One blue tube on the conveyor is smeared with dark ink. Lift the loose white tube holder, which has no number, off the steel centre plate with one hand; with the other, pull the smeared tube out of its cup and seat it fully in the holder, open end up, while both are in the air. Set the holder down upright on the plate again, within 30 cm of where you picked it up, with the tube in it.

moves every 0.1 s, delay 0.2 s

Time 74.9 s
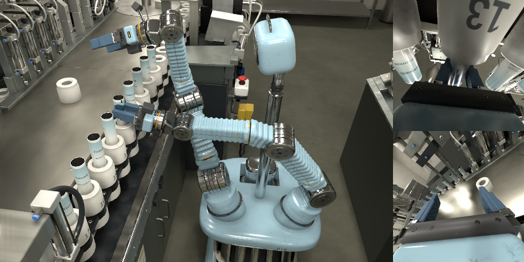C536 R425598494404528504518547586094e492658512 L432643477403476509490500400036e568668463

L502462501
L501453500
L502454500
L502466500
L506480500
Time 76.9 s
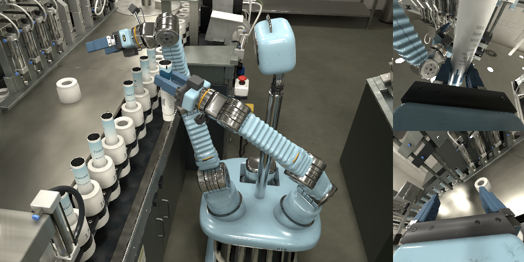C536 R421600491406531516528542586094e492656505 L479602454420476554444500417036e583671432

R479520494508516494500 L533500492500512500500
R479522497507515493500 L525501495500509500500
R478526500507515493500 L516501498500506500500
R477529504506515492500
R475532508506515491500
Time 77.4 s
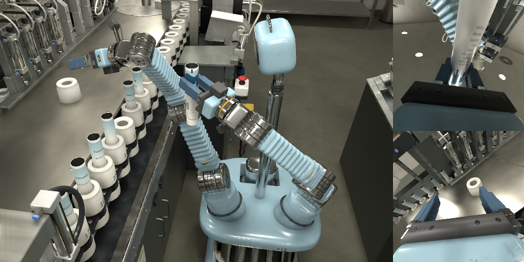C536 R410611487418537544554526580094e488656494 L494602450431476568430500429036e587674426

R475535511506514491500
R477538517505513491500 L502498500
R478540522504512490500
R481537524502511491500
R486531523501508492500 L501499501
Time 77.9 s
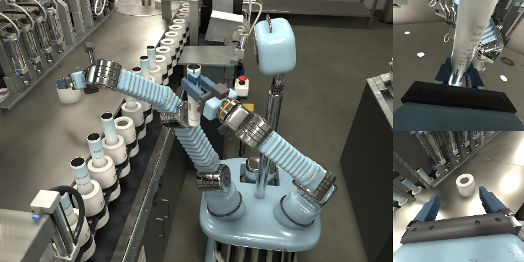C536 R397630493437542566575508566094e483658489 L495602450432476569429500430036e587674426

R491523520500505494500
R495515516500503496500
R498509510500502498500
R500503506
hold
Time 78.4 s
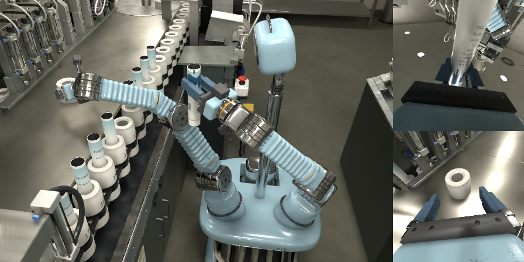C536 R392642502448546572581500558094e481659489 L494602450432476569429500430036e587674426

hold
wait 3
L502499502
hold
hold
hold
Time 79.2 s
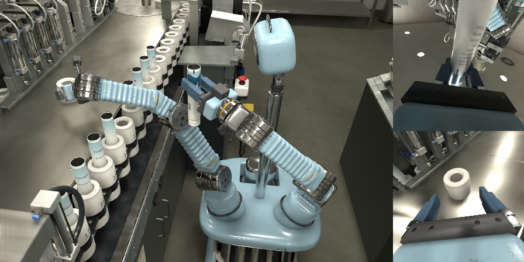C536 R392642502448546572581500558094e481659490 L494602450432476569429500430036e588674426

R496499508501500501500
R491501515503501502500
R484504524506503504500
R481507528509504506500
R482507526509503506500
R487506521507502505500
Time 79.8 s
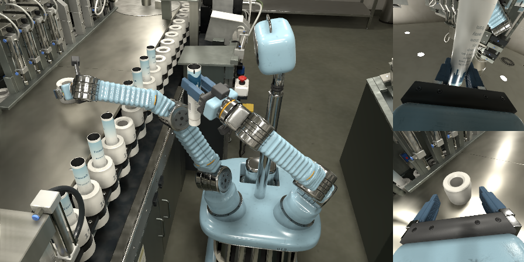C536 R387643508449540576583500556094e481659491 L495602450432476569429500430036e588674426

R492504516504501503500
R495502511502500502500
R498500507501500501500
hold
hold
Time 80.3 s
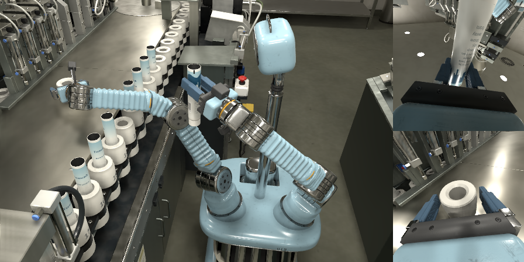C536 R381647517449530580584500554094e481659493 L495602450432476569429500430036e588674426

R502498500500500500460
R502498500500500500460
R501498501500500500460
R501498501500500500460
R501498501500500500490
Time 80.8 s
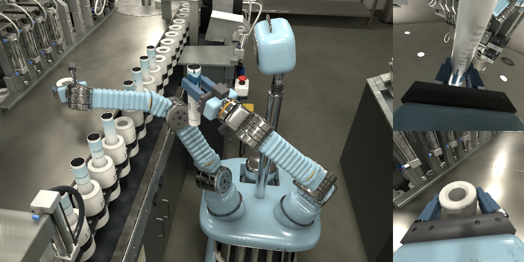C536 R381647517449530581584500554075e481659493 L494602450432476569429500430036e588674426

R501498501500500500490
R501498501500500500490
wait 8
R504492498500499500500
R506486494500497500500
R510479488500493501500
R513475485500489501500
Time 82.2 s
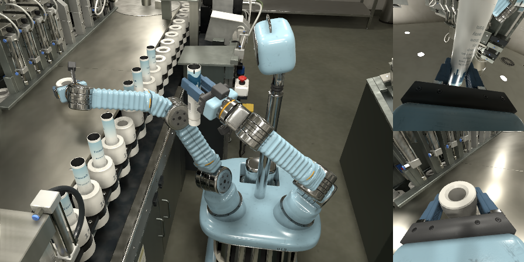C536 R381646516448530580584499554075e482659493 L494603450432476569429500430036e588674426

R517474481500484500500
R518476479500481500500
R520478478500480500500
R521481478500479500500
R523483478500479500500
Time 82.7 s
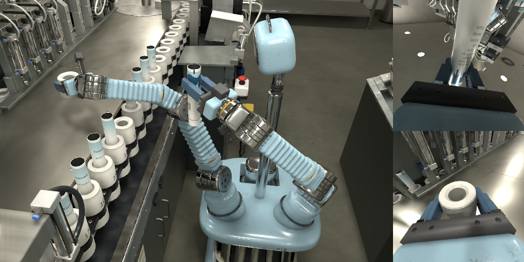C536 R388635507430530565568500573075e490657504 L495602450432476569429500430036e588674426

R524486479500479501500
R525488478500479500500
R526490478500479500500
R529492478499479500500
R531494478499479500500e508511530
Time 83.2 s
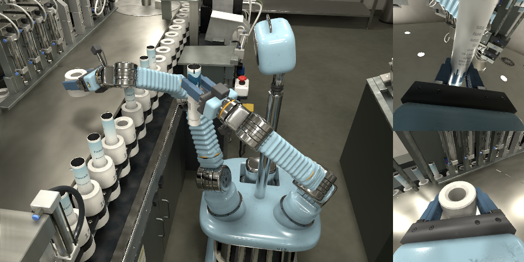C536 R399628496412530537539500592075e499658520 L494602450432476569429500430036e588674426

R533496477500479500500e505513529
R534498477500479500500
R537500477500479500500
R539502477500479500500
R542505476500479500500
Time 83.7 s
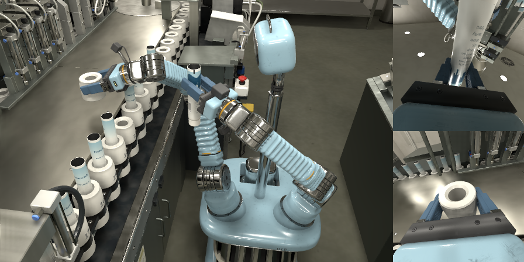C536 R415627485405529504504500600075e502664534 L494603450432476569429500430036e588674426

R544507476500479499500
R547510477500479499500
R549512477500479500500
R553515476500478500500
R554516477500479499500e490518518
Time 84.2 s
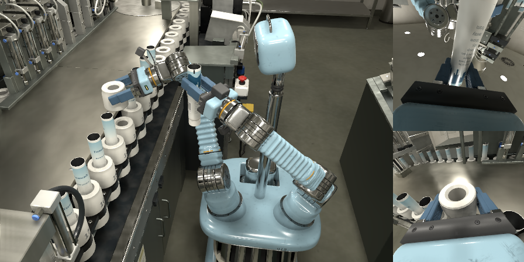C536 R436631473409530471469500595075e503672545 L494603450432476569429500430036e587674426

R556518477500479499500e488517515
R557519478500479499500e488516513
R558520478500479500500e488515511
R558521479500480500500
R559521479500480500500 L505500502500503501500
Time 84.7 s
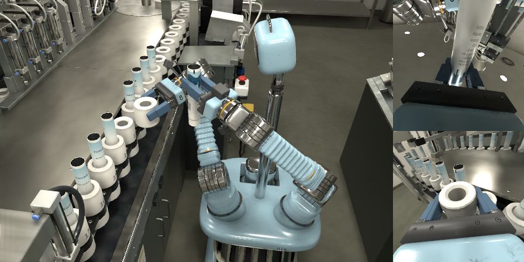C536 R463640462425530441438500579075e498680553 L495602450432476569429500430036e588674426

R559521480500480499500 L510501504500506501500
R559521480500479499500 L515503506500510500500
R557519481500479500500 L518504509500513500500
R550516484500481500500 L520507509500515500500
R541512487501484500500 L520510509499515500500
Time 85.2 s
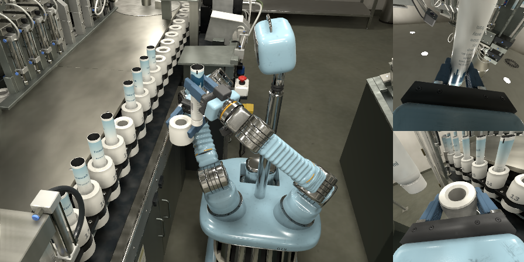C536 R491651453448529419416500554075e491685554 L498604452438476575423500436036e587676424

R531508491501488499500 L518516507499513500500
R521504494500492499500 L513519506500510500500
R512501497 L508518503500506500500
R505500499500498500500 L504514502
L502508502
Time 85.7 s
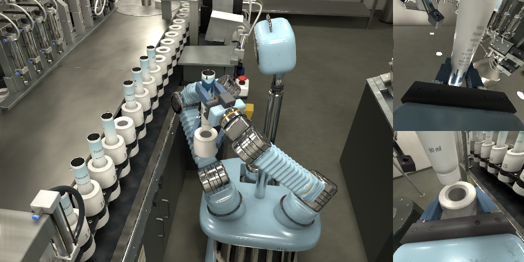C536 R507657447467530410406500535075e487685552 L506611455455476586411500454036e588681417

hold
hold
hold
L501500501
L501502501
L501504502
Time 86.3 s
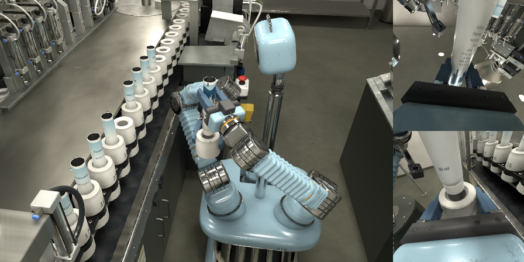C536 R507657447468530410406500534075e487685552 L506614455456476587411500455036e589682416

L502505502
L502505501
L502505500
L501505501
L501505501
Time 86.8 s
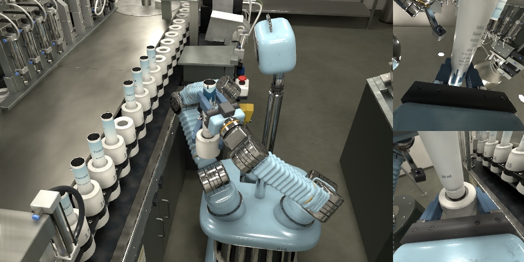C536 R507657447468530410406500534075e487685552 L506617455456476587411500455036e591684413

L501504501
L502504501
R502497501 L502505501
L501505501
L501505501
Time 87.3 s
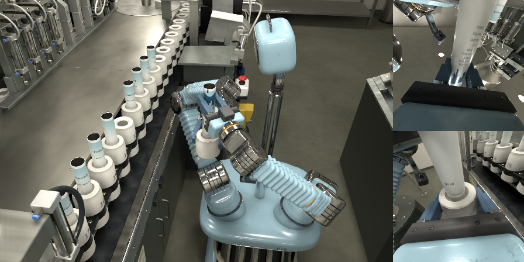C536 R507657447468530410406500534075e487685552 L506620455456476587411500455036e593686411

L501505501
L502505501
L502504501
L502505501
L501505501
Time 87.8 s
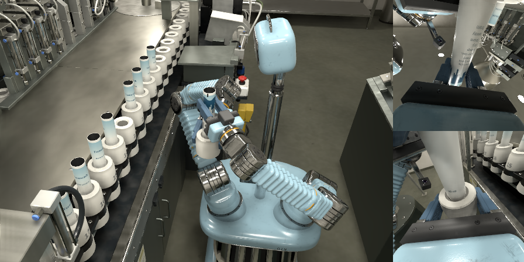C536 R507657447468530410406500534075e487685552 L506623455456476587411500455036e594687410

L501505501
L502504501
L502504501
L502504500
L501505501
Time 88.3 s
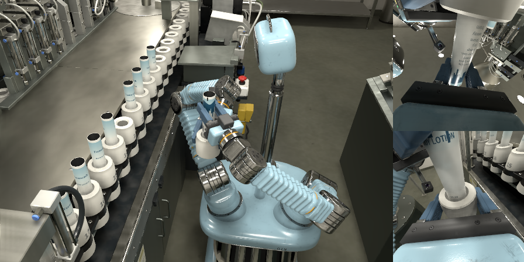C536 R507657447468530410406500534075e487685552 L506626455456476587411500455036e595689408

L501505501
L501505501
L502505501
L502504501
L501504501
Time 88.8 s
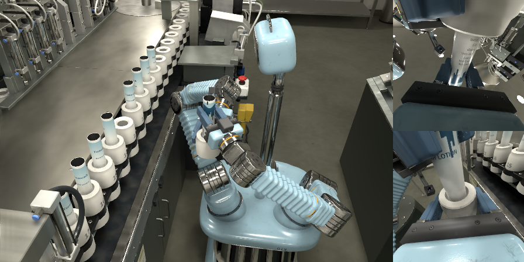C536 R507657447468530410406500534075e487685552 L506629455456476587411500455036e596691406

L501506501
R501497501 L501498501
hold
hold
hold
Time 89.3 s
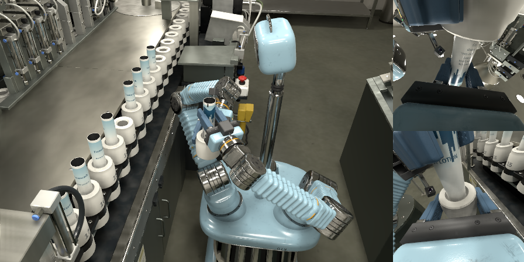C536 R507657447468530410406500534075e487685552 L506630455456476587411500455036e596691406

hold
hold
R502498501 L501499501500500500522
hold
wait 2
L502498500
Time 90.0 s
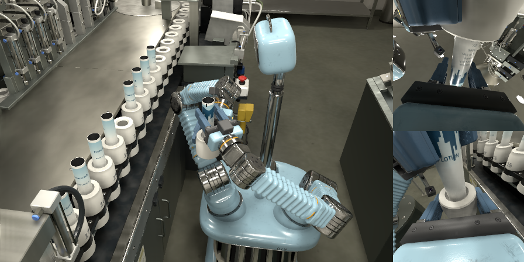C536 R507657447468530410406500534075e487685552 L506630455456476587411500455058e596691406

L506497492
L511497482
L517496470
R500498501 L521495462
R491495504500504500500 L524494456
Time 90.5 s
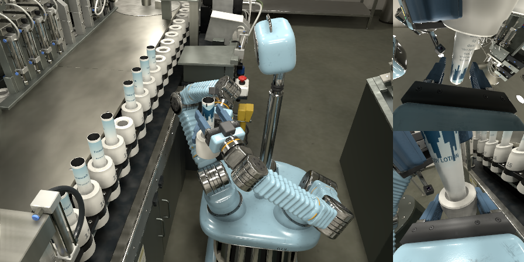C536 R507657447468530410406500534075e487685552 L509630450456476586411500455058e599692405

R481492508500508500500 L524495456
R467486513500514500500 L521495462
R456482516500518501500 L517496469
R449479518500520501500 L512496478
R446478519500520501500 L509497485
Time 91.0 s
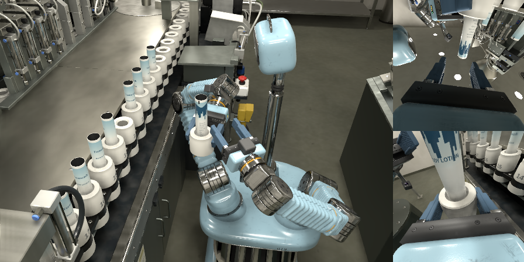C536 R498654450456530415411500546075e490685553 L519628430456476586411500454058e602692404

R446477520499519500500 L505498493
R446476521499519500500
R446476521500520501500
R447476521500520501500
R447476522500520501500
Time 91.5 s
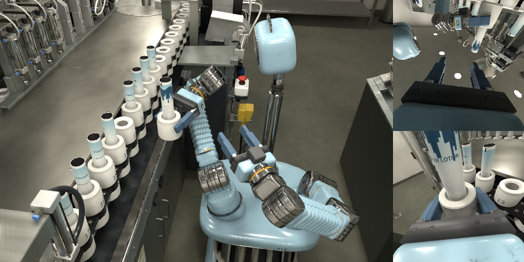C536 R470644459432530434431501572075e496681553 L522628424456476587411500455058e601692404

R447477523499520501500
R449479523499520501500
R450480523499521501500
R452481524500521501500
R455484523500520501500
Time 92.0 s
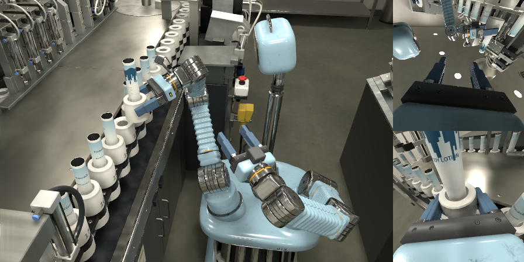C536 R444634470413530460458500591075e501673546 L522628424456476587411500455058e601692404

R458486524500520501500
R460488523500520501500
R462491523500520501500
R464493523500520501500
R466495524500521501500
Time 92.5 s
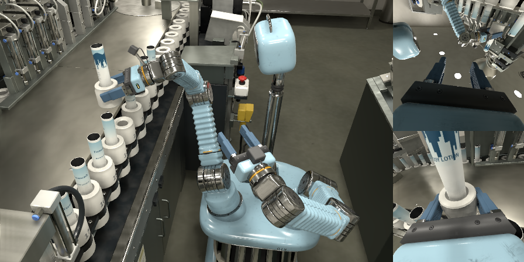C536 R421628481405530492491500600075e503665536 L522628424456476587411500455058e601692404

R469496523500520501500
R471499523500520501500
R472501523500520501500
R474503522500520501500
R477504522500520501500
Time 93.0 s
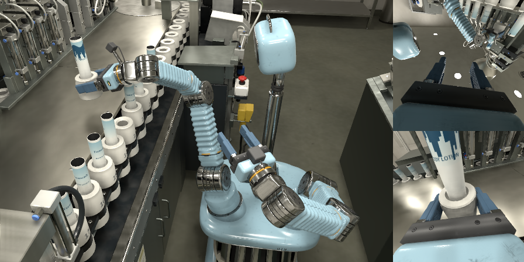C536 R404628492408530524526500597075e500659523 L522628424456476587411500455058e601692404

R478506522500520500500
R479508522500520500500
R480510523500521500500
R481513522501521501500
R482515523501520501500
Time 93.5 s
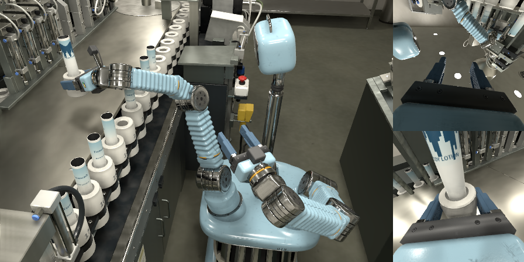C536 R392632503421530554556500583075e493656509 L522628424456476587411500455058e601692404

R484517522500519501500
R487518520500517500500
R490518517500514500500
R492515514500509500500
R495512511500506500500
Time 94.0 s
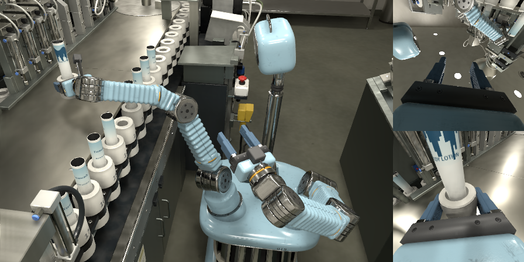C536 R383641513443530576580500560075e484658495 L522628424456476586411500455058e601692404

R497508507500503500500
R499506505
hold
hold
hold
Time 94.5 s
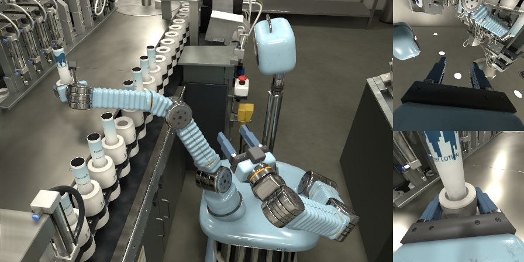C536 R381647517449529581584500554075e482659494 L522627424456476587411500455058e601692404

R501498501
hold
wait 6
R501498501500500500519
hold
hold
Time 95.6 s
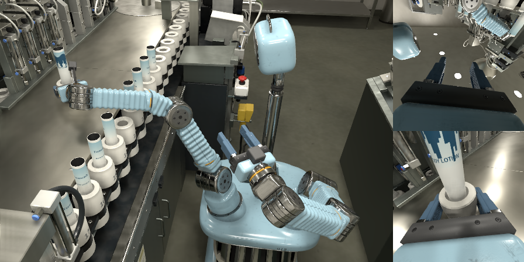C536 R381647518449530581584500554084e482659493 L522628424456476587411500455058e601692404

hold
R502497499
R504493494499499500500
R508487488499498500500
R514480482498498499500
R520474478498498499500
